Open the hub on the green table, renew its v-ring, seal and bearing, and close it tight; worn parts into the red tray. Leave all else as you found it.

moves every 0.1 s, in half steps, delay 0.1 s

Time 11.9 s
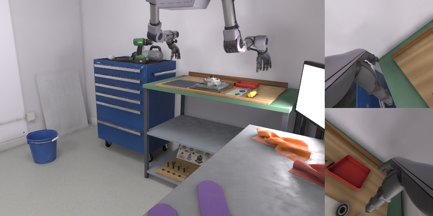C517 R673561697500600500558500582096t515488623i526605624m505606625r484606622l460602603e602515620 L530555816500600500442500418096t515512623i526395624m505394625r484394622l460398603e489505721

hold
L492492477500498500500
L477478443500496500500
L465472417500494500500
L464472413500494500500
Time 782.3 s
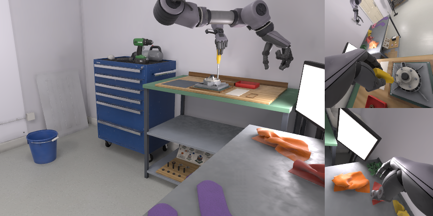C517 R614530502500600500600500498041t515519624i523575626m505575625r489540566l473538559e509480490 L602534711508600501505499600020t515472624i522436625m505438625r488457556l472460550e539469691

L496494500501468503500
L501496503502412501500
L498500499500386500500
L502500496498378499500
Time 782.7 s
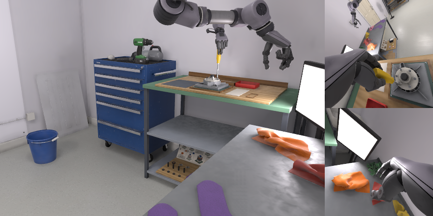C517 R614530502500600500600500498041t515519624i523575626m505575625r489540566l473538559e509480490 L602534711506600502490498599020t515472624i522436625m505438625r488457556l472460550e534471692

L502498495498378499500
L502498496499380497500
L502498496500382496500
L504498495500384496500
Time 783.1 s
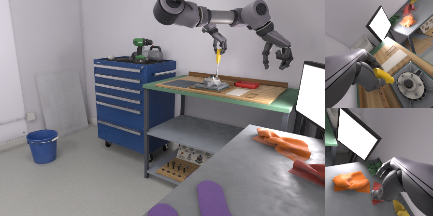C517 R613530502500600500600500498041t515519624i523575626m505575625r489540566l473538559e509480490 L602534711501600506417497556020t515472624i522436625m505438625r488457556l472460550e508476694

L505498498502380496500
L505498498501380498500
L503498499503380499500
L504498502503376499500
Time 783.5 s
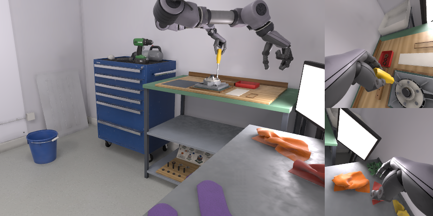C517 R613530502500600500600500498041t515519624i523575626m505575625r489540566l473538559e509480490 L602534710497600505404498474020t515472624i522436625m505438625r488457556l472460550e503485678

L504498502503378499500
L504498502504376502500
L502498501504378502500
L502498501504376502500
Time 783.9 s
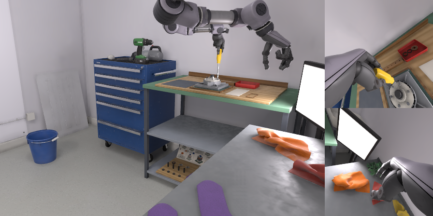C517 R613530502500600500600500498041t515519624i523575626m505575625r489540566l473538559e509480490 L602534711494600501460498408020t515472624i522436625m505438625r488457556l472460550e518490661

L501498503502376501500
L501496503501376503500
L499496502501408503500
L499496502501456503500
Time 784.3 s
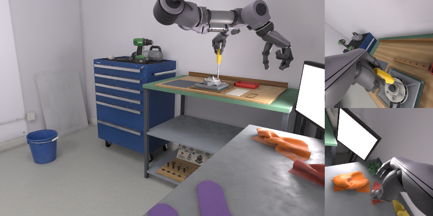C517 R614530502500600500600500498041t515519624i523575626m505575625r489540566l473538559e509480490 L602534711495600496547499412020t515472624i522436625m505438625r488457556l472460550e541483659

hold
Lt504463484i498523491m500515493
hold
hold
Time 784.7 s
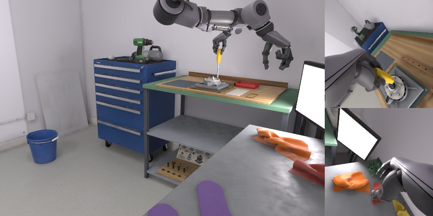C517 R613530502500600500600500498041t515519624i523575626m505575625r489540566l473538559e509480490 L602533711495600496563499422020t515472624i522436625m505438625r488457556l472460550e546480660

L500502500
L502504501
L500506500
L500506500500508500500
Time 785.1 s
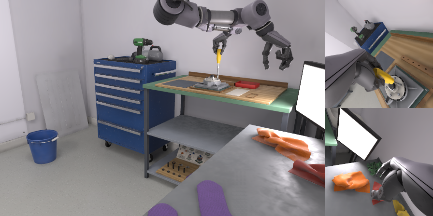C517 R613530502500600500600500498041t515519624i523575626m505575625r489540566l473538559e509480490 L602534711495600495563500422020t514472624i522436625m505438625r488457556l472460550e546480660

L500506500498550499500
L499506497498594499500
L496506494500616500500
L498506495500620500500
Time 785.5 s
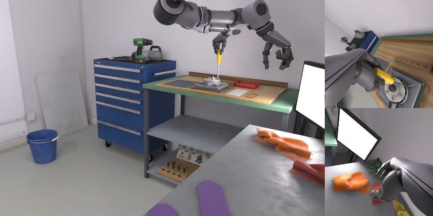C517 R614530502500600500600500498041t515519624i523575626m505575625r489540566l473538559e509480490 L603534711494600497532499405020t514472624i522436625m505438625r488457556l472460550e537485658

L498506495500622500500
L497506497500624500500
L495506496499622497500
L495506496499622497500
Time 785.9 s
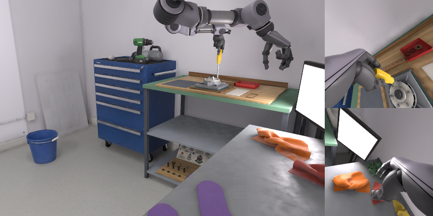C517 R614530502500600500600500498041t515519624i523575626m505575625r489540566l473538559e509480490 L603534711493600503447499415020t514472624i522436625m505438625r488457556l472460550e516490662

L495506496498624499500
L495506498498622499500t507463484
L495506498498622499500
L492506499497620501500
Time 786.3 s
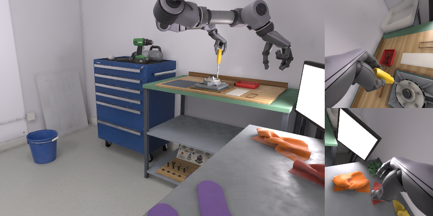C517 R614530502500600500600500498041t515519624i523575626m505575625r489540566l473538559e509480490 L603534710498600508401499487020t514472624i522436625m505438625r488457556l472460550e503484680

L494506499497616501500
L495506502496614500500
L495506502497620501500
L496506500497620501500
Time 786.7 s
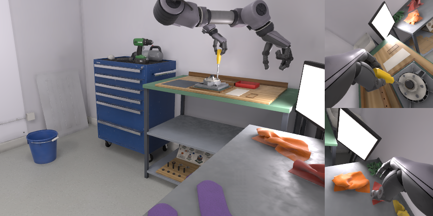C517 R614530502500600500600500498041t515519624i523575626m505575625r489540566l473538559e509480490 L603534710504600507426498567020t515472624i522436625m505438625r488457556l472460550e511475694

L496506498497622501500
L496506498498620504500
L495504496498582504500
L496504494498536504500
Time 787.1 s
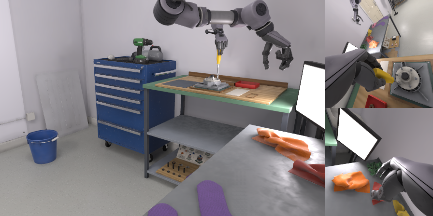C517 R614530502500600500600500498041t515519624i523575626m505575625r489540566l473538559e509480490 L602535711508600501505499600020t515472624i522436625m505438625r488457556l472460550e539470691

hold
hold
L499498497
L498494499500492500500
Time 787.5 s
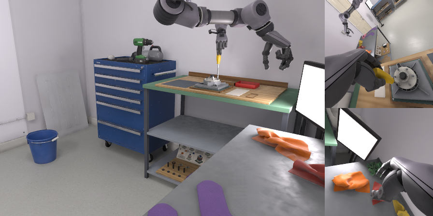C517 R614530502500600500600500498041t515519624i523575626m505575625r489540566l473538559e509480490 L602534710507600499520499598020t515472624i522436625m505438625r488457556l472460550e545468689

L499496502502450501500
L501498503502404501500
L498500499500384500500
L502498496499380497500
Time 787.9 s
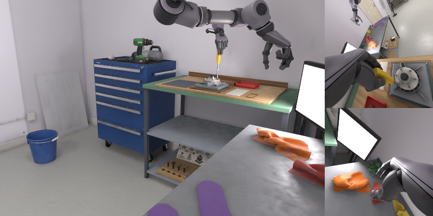C517 R614530502500600500600500498041t515519624i523575626m505575625r489540566l473538559e509480490 L602534711506600503485498599020t515472624i522436625m505438625r488457556l472460550e532471693

L502498495497380497500
L502498496499384497500
L503498497500384496500
L505498498502384496500
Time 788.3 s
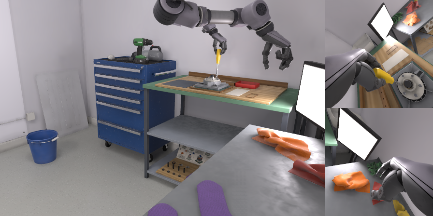C517 R613530502500600500600500498041t515519624i523575626m505575625r489540566l473538559e509480490 L602534710501600507415497552020t515472624i522436625m505438625r488457556l472460550e507476694

L503498497502382496500
L504498500502380496500
L504500502503380499500
L504498502502376501500
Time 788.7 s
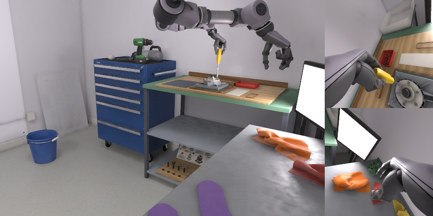C517 R613530502500600500600500498041t515519624i523575626m505575625r489540566l473538559e509480490 L602534710497600505405499469020t515472624i522436625m505438625r488457556l472460550e503486677

L504498502504376502500
L503498503504380502500
L501498503504376502500
L502498501504378502500
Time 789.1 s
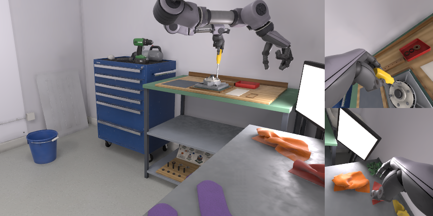C517 R613530502500600500600500498041t515519624i523575626m505575625r489540566l473538559e509480490 L602534711494600500465498407020t515472624i522436625m505438625r488457556l472460550e519490660

L502498501501376503500
L501496503501380503500
L499494502501414503500
L498496499501464503500
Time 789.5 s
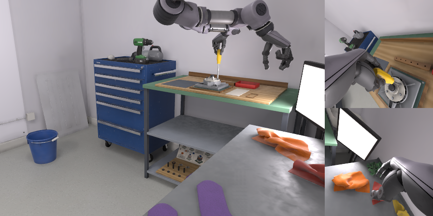C517 R614530502500600500600500498041t515519624i523575626m505575625r489540566l473538559e509480490 L603534711495600495550498413020t515472624i522436625m505438625r488457556l472460550e542483659

L496500498t504463484
hold
hold
hold
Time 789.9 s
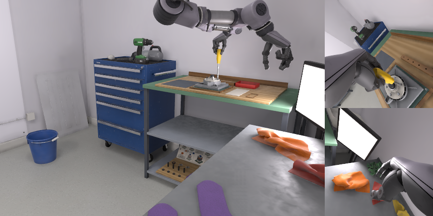C517 R613530502500600500600500498041t515519624i523575626m505575625r489540566l473538559e509480490 L602534711495600495563499422020t514472624i522436625m505438625r488457556l472460550e546480660

L502502501502500501500
L502504501
L500506500
L498506499501508498500
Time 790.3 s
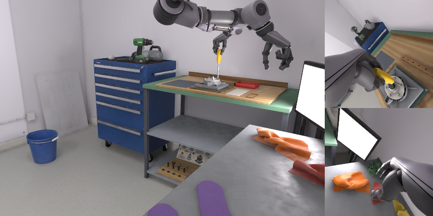C517 R614530502500600500600500498041t515519624i523575626m505575625r489540566l473538559e509480490 L603534711495600496563500422020t514472624i522436625m505438625r488457556l472460550e546480660

L500506500501550498500
L499506497500596500500
L498506495500616500500
L498506495500624500500
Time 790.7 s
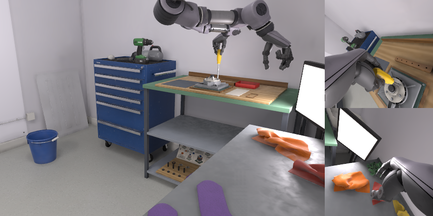C517 R614530502500600500600500498041t515519624i523575626m505575625r489540566l473538559e509480490 L603535711494600498533500406020t514472624i522436625m505438625r488457556l472460550e538485658

L497506497500622500500
L495506496500622500500
L495506496498622499500
L495506496498622499500t507463484m500516492
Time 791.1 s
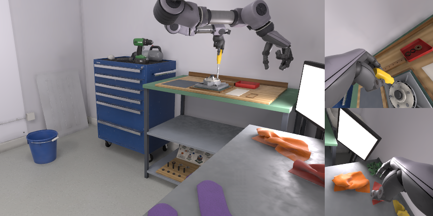C517 R614530502500600500600500498041t515519624i523575626m505575625r489540566l473538559e509480490 L603535711494600504447500416020t514472624i522436625m505438625r488457556l472460550e515490662

L495506498498622499500
L495506498496622498500
L495506498496620498500
L494506499498618499500
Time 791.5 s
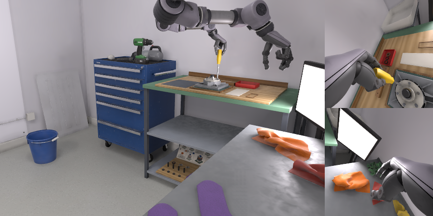C517 R614530502500600500600500498041t515519624i523575626m505575625r489540566l473538559e509480490 L603535710498600507401499488020t515472624i522436625m505438625r488457556l472460550e503484680

L494506499497616501500
L494506499497618501500
L496506500496620500500
L495506502497620501500
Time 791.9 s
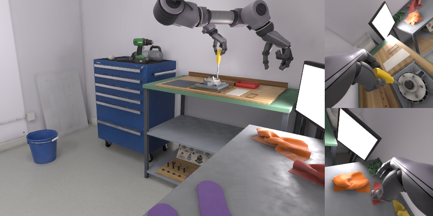C517 R614530502500600500600500498041t515519624i523575626m505575625r489540566l473538559e509480490 L603535710504600507426498567020t515472624i522436625m505438625r488457556l472460550e511475694

L497506501497624501500
L496506498498622504500
L497500497498584504500
L496494494498532504500
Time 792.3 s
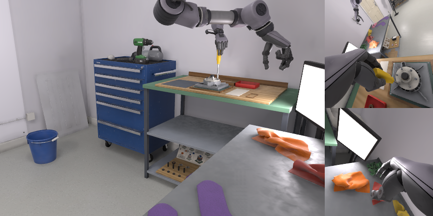C517 R614530502500600500600500498041t515519624i523575626m505575625r489540566l473538559e509480490 L602535711508600501504499600020t516472624i522436625m505438625r488457556l472460550e540469691

L496494498501468503500
L500498500502414501500
L497500501500386500500
L501498498498380499500
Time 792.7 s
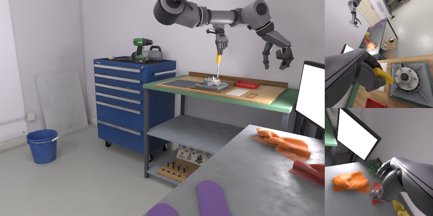C517 R614530502500600500600500498041t515519624i523575626m505575625r489540566l473538559e509480490 L602534711506600502489499599020t516472624i522436625m505438625r488457556l472460550e534471692

L504498495498378499500
L502498495499382497500t504463484m500515493
L503498497500384496500
L503498497500384496500
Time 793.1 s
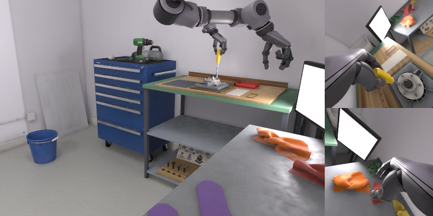C517 R613530502500600500600500498041t515519624i523575626m505575625r489540566l473538559e509480490 L602534710501600506417498556020t515472624i522436625m505438625r488457556l472460550e509476694

L505498498502382496500
L504498500503378497500
L502498501503380499500
L504498502503378499500
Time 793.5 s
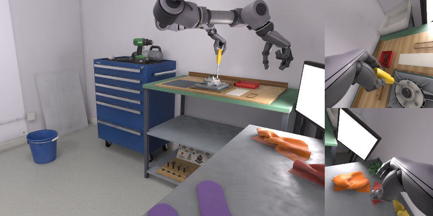C517 R613530502500600500600500498041t515519624i523575626m505575625r489540566l473538559e509480490 L602534710497600505404499473020t514472624i522436625m505438625r488457556l472460550e503485678

L504498502503378499500
L504498502502374501500
L501498503504376502500
L503498503503376503500
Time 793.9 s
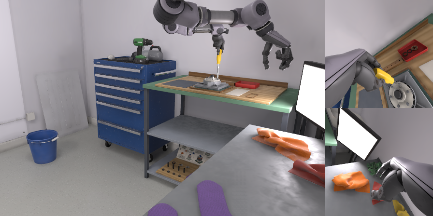C517 R613530502500600500600500498041t515519624i523575626m505575625r489540566l473538559e509480490 L602534711495600501460498408020t514472624i522436625m505438625r488457556l472460550e518490661

L502498501501378503500
L501496503501380503500
L499496502503408503500
L499494502503456503500
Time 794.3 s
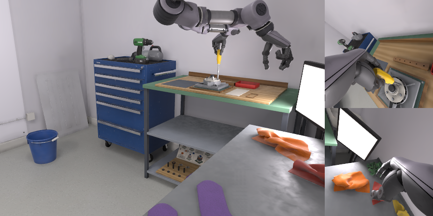C517 R613530502500600500600500498041t515519624i523575626m505575625r489540566l473538559e509480490 L603535711496600496547498412020t514472624i522436625m505438625r488457556l472460550e541483659

L498498499
hold
hold
hold
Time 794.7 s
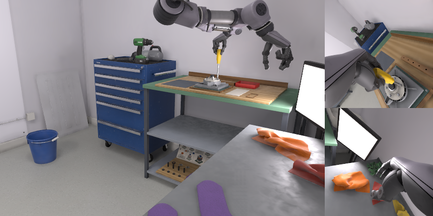C517 R614530502500600500600500498041t515519624i523575626m505575625r489540566l473538559e509480490 L602534711495600496563500422020t514472624i522436625m505438625r488457556l472460550e546480660

hold
L500502500
L502504501
L500506500
L500506500500508500500
L499506497500548500500
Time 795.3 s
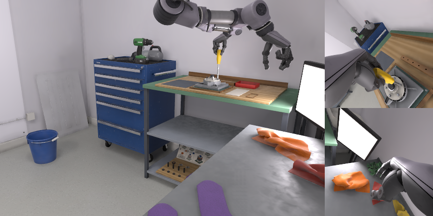C517 R614530502500600500600500498041t515519624i523575626m505575625r489540566l473538559e509480490 L603535711495600496563500422020t514472624i522436625m505438625r488457556l472460550e546480660

L500506496500594500500
L496506494500616500500
L497506497500620500500
L497506497500622500500
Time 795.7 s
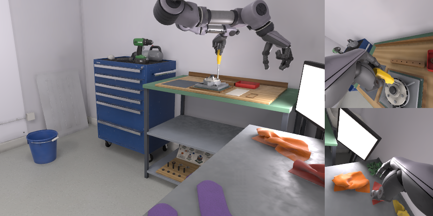C517 R614530502500600500600500498041t515519624i523575626m505575625r489540566l473538559e509480490 L603535711494600499511500401020t514472624i522436625m505438625r488457556l472460550e532487657

L495506496498624499500
L495506496498622499500
L495506496498624499500
L495506496498622499500
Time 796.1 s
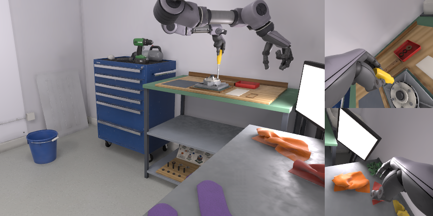C517 R614530502500600500600500498041t515519624i523575626m505575625r489540566l473538559e509480490 L603535710495600505429500429020t514472624i522436625m505438625r488457556l472460550e510489665

L495506498498624499500
L494506499498622499500
L494506499496616500500
L494506499496614500500
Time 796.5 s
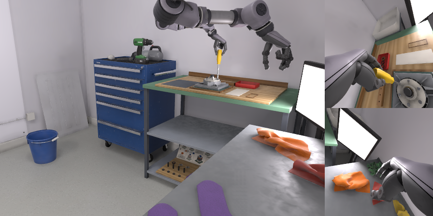C517 R614530502500600500600500498041t515519624i523575626m505575625r489540566l473538559e509480490 L603535710500600508401499511020t514472624i522436625m505438625r488457556l472460550e502481685

L493506501497618501500
L495506502497620501500
L496506500497622501500
L496506500497622501500
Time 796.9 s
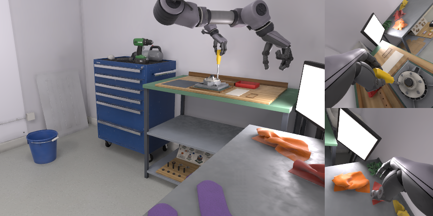C517 R614530502500600500600500498041t515519624i523575626m505575625r489540566l473538559e509480490 L602535711505600505442499582020t514472624i522436625m505438625r488457556l472460550e517474695

L496506500499618502500
L497504497498582504500t507463484m500515492
L498504495498536504500
hold
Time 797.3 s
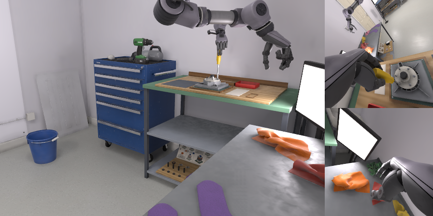C517 R614530502500600500600500498041t515519624i523575626m505575625r489540566l473538559e509480490 L602535711508600499516500599020t515472624i522436625m505438625r488457556l472460550e544468689

hold
L499490497
L500478496501492503500
L505480489502450501500
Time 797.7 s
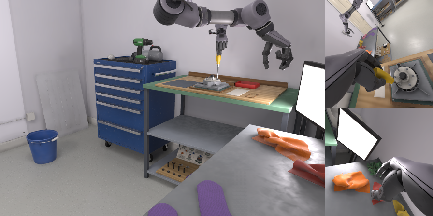C517 R614530502500600500600500498041t515519624i523575626m505575625r489540566l473538559e509480490 L602535710507600498520500598020t516472624i522436625m505438625r488457556l472460550e545467689

L509494480502406501500
L503500473499382502500t504463484
L505500469496380498500
L501498468497376497500
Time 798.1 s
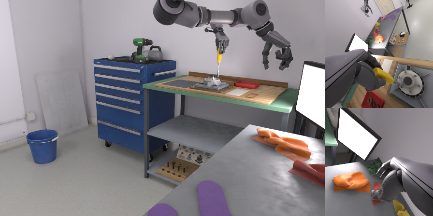C517 R613530502500600500600500498041t515519624i523575626m505575625r489540566l473538559e509480490 L603532707504600504464498593020t516472624i522436625m505438625r488457556l472460550e525474693

L496500470499380497500
L492500468500378496500
L491498472502380496500
L486498476502378496500
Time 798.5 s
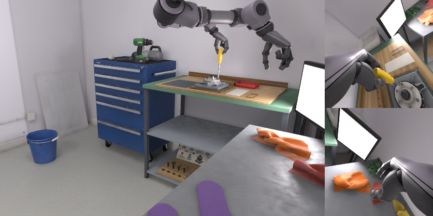C517 R613530502500600500600500498041t515519624i523575626m505575625r489540566l473538559e509480490 L603532701500600505405499531020t515472624i522436625m505438625r488457556l472460550e503481685

L484498482503378499500
L478500486503378499500
L477500488502376501500
L476500494502376501500
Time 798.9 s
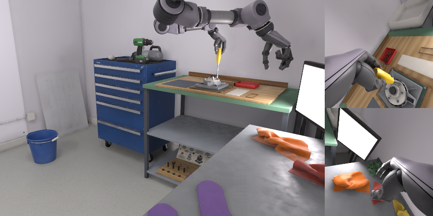C517 R613530502500600500600500498041t515519624i523575626m505575625r489540566l473538559e509480490 L599532697497600504416499445020t515472624i522436625m505438625r488457556l472460550e502491659

L477498498504376502500
L473498501503378503500
L474500504501378503500
L484502506501376503500
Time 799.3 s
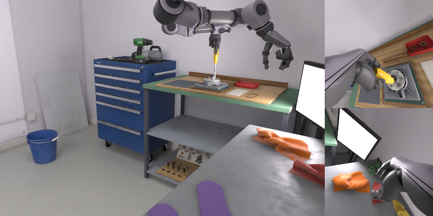C517 R613530502500600500600500498041t515519624i523575626m505575625r489540566l473538559e509480490 L593532696495600500490499401020t515472624i522436625m505438625r488457556l472460550e515492646

L494502504501384503500
L499498502502426505500
hold
L498500499499496502500
